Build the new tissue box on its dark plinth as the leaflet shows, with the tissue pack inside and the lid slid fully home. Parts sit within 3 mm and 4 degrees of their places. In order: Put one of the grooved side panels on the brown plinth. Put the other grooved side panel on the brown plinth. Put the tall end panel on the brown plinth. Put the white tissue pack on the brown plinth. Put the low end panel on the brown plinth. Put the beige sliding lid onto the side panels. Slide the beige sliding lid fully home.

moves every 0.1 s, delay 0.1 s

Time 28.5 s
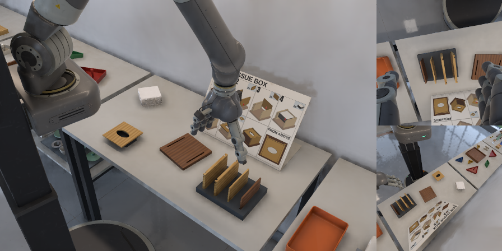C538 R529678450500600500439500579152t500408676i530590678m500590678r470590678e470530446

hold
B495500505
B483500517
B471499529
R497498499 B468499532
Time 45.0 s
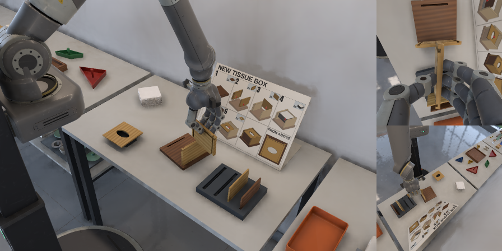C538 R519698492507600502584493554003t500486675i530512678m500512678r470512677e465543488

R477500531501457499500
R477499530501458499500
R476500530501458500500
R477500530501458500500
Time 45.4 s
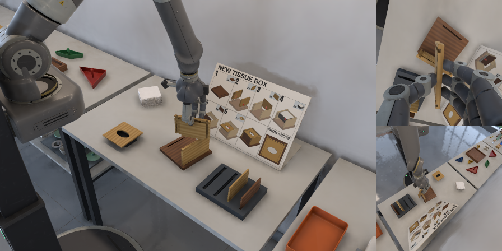C538 R507698507505600507524492597003t500486675i530512678m500512678r470512677e464541485

R478501529502459500500
R478504529502460500500
R481515526501464500500
R484528522501470500500
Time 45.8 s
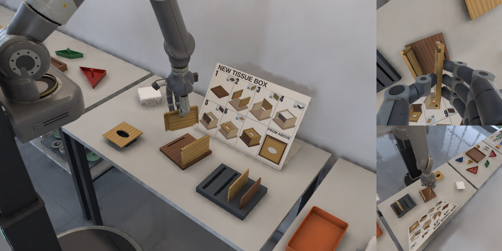C538 R498699519500599510468490594003t500486675i530512678m500512678r470512677e465541484

R490537513501483500500
R497539504501494500500
R499533499
R500523499
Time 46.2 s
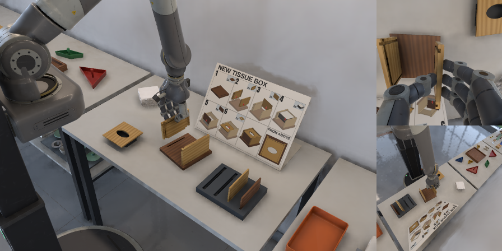C538 R492714527496599510436490576003t500486675i530512678m500512678r470512677e472554490

R500512500
R500504500
Rt500526486i500485493m500484493
hold
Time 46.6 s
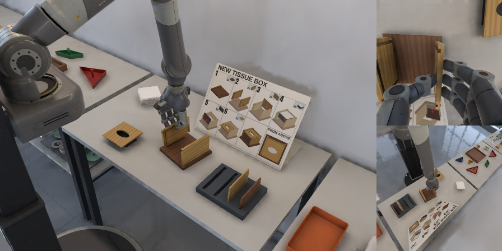C538 R492721527497599511436489576003t500486675i530512678m500512678r470512677e475559492

hold
R500501500
R500503499
R500503499
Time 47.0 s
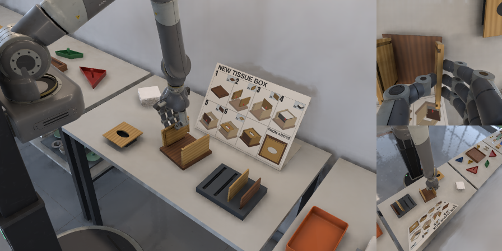C538 R492721527497599511436489576003t500486675i530512678m500512678r470512677e475559492

R500502500
R500502500
R500502500
R499502499
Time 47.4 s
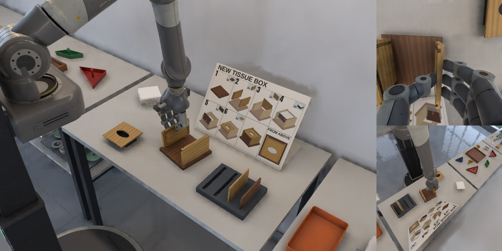C538 R492723526497599511436489576003t500486675i530512678m500512678r470512677e476560492

R498501498
R500502500498500501500
R502503502497500503500e498505508
R502503502497500503500
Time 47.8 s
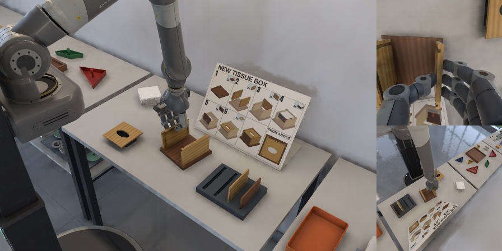C538 R492724526495599509436490576003t500486675i530512677m500512678r470512677e476561493

R502503501
R501503501
R501503500
hold
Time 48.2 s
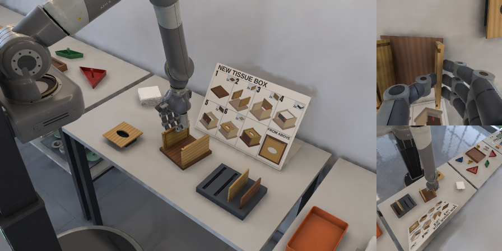C538 R492725527493600507437490577003t500486675i530512677m500512678r470512677e476563495

R500500500
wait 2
Rt500514494i500492497m500492497r500492497
R500499500t500499500i500499500m500499500r500499500
Rt500498500i500501500m500501500r500501500
R500497500t500498500i500503500m500503500r500503500
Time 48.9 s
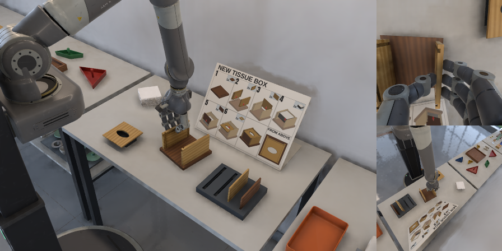C538 R492725527493600507436490577005t500484675i530512678m500513678r470513678e476564495

R500487500t500498500i500504500m500504500r500504500
R500477499t500493500i500509500m500510500r500509500
R504473495500505500500t500488500i500511500m500511500r500511500
R508476489500513501500t500491500
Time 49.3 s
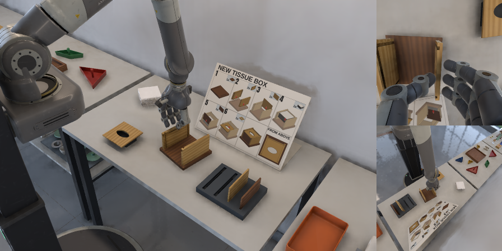C538 R493718526494600508437490577016t500480675i530518678m500519678r470519678e474559493

R514485482500522501500
R519495476499529500500
R524500471499536500500
R527500467500541500500
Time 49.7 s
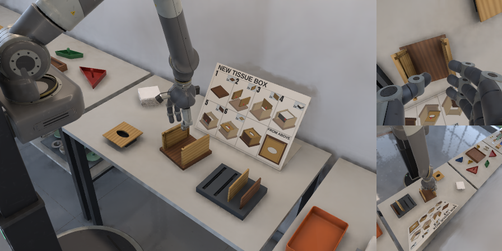C538 R498713519496600509463491593030t500472675i530525678m500526678r470526678e473553488

R528500464500543500500
R529500464499544500500
R529500465499544500500
R528500465499543499500
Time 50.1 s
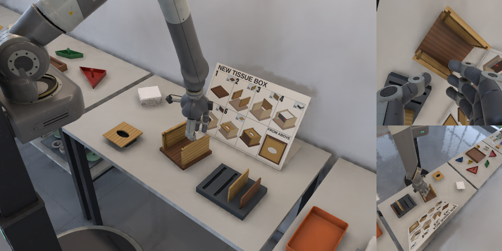C538 R512713502502600508536491593030t500472675i530526678m500526678r470526678e475553483

R528500464499543500500
R528500465500543500500
R529500466500543500500e503509508
R529500465499543500500e503512513
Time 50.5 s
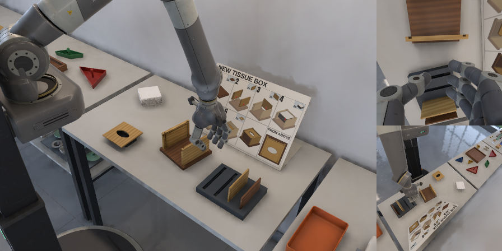C538 R525713486506600505586492550030t500472675i530526678m500526678r470526678e477555481

R529499466499543500500e504514513
R528500466499543500500
R528500465499542500500
R527500467500541500500
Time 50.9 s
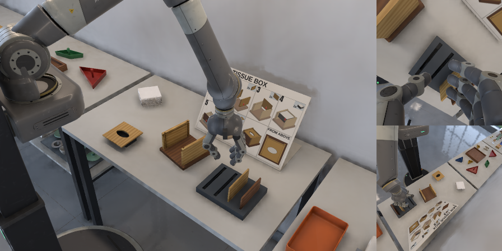C538 R538713471507600499599493485030t500472675i530526678m500526678r470526678e479561487

R524503472500536500500
R519507477499529500500
R512513485499518499500
R506516493500508499500
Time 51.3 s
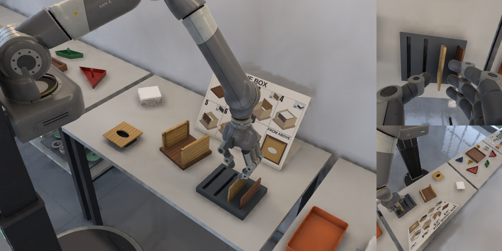C538 R547715459505600496579494439030t500472675i530526678m500526678r470526678e483572490

R502511496500503499500
hold
hold
hold
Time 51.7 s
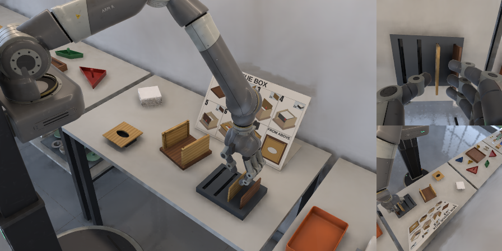C538 R548719457505600496576493435030t500472675i530526678m500526678r470526678e485577489

R500504501t500503500i500496500m500496500r500496500
R500509501500499501500t500504500m500495500r500495500
R499513500i500495500m500495500
R499514500t500504500i500495500m500495500r500495500
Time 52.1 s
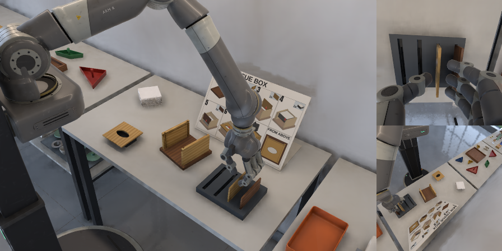C538 R548721458505600496577494436025t500475675i530523678m500522678r470523678e485578489

R500513500t500504500i500495500m500495500r500495500
R500510500t500504500i500495500m500495500
R500505500t500504500i500495500m500495500r500495500
R500502500t500504500i500495500m500495500r500495500
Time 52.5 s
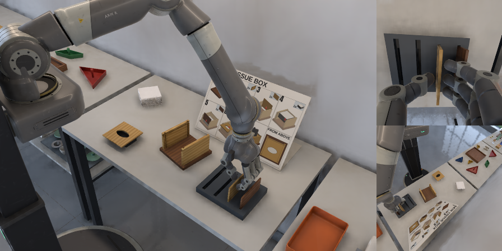C538 R548726458505600496577494436016t500478675i530518678m500518678r470518678e487582488

R500501500t500504500i500495500m500495500r500495500
Rt500504501i500495500m500495500r500495500
Rt500504501i500495500m500495500r500495500
Rt500504500i500495500m500495500r500495500
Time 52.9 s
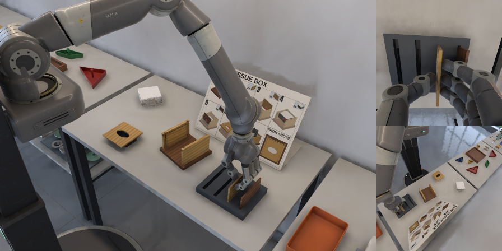C538 R548727458505600496577494436005t500483676i530512678m500512678r470512678e487583488

Rt500501500i500495500r500495500
R499499500t500511495i500495498m500494497r500496498
R499491500t500522489i500490495m500490495r500491495
R500482500t500531483i500486492m500486492r500487493
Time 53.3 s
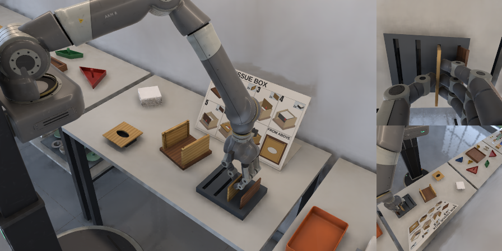C538 R548726458505600496577494436002t500484676i530509678m500509678r470509678e487582488

R500479500t500529484m500486493
R500482500i500485493m500485493r500486494
R500490500
hold
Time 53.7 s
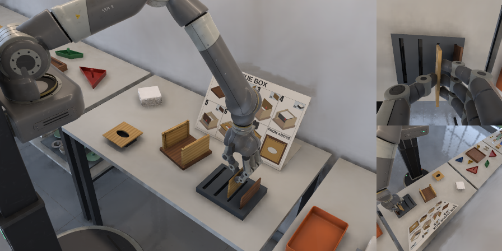C538 R548718458505600496577493436000t500486675i530509677m500509678r470509677e485576489

hold
hold
R500488500
R500476501
R497466505500497500500
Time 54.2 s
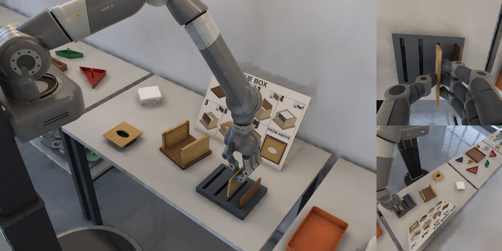C538 R548717458505600496577494436000t500486675i530509677m500509678r470509677e484575489

R493464512500493500500e483473509
R488472523500487500500
R482484534500480500500
R478493543499475500500
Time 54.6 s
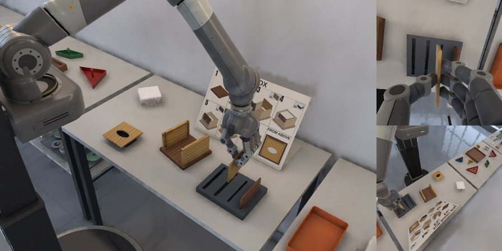C538 R545702463506600496583493445000t500486675i530509677m500509678r470509677e477563492

R475498548499471501500
R473500552500469501500
R473500552500469500500
R473500552500469500500
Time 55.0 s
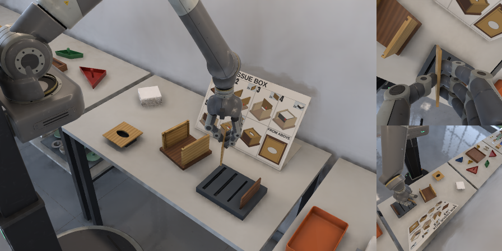C538 R535701484507600499599493485000t500486675i530509677m500509678r470509677e469555497

R472500553500469500500
R473500552500470500500
R473499551500470501500
R476500545500473501500
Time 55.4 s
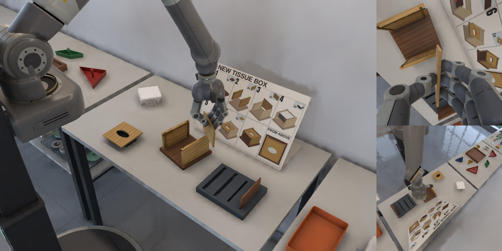C538 R523701508508600502594492532000t500486675i530509677m500509678r470509677e462550502

R481501537501478500500
R488504524501486500500
R494506511500493500500
R498505504
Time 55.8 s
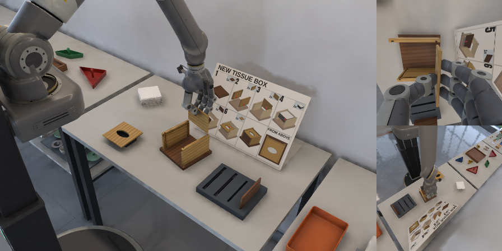C538 R514702524507600504578492562000t500486675i530509677m500509678r470509677e458550505

R499502502
R499501500501500500500
hold
hold
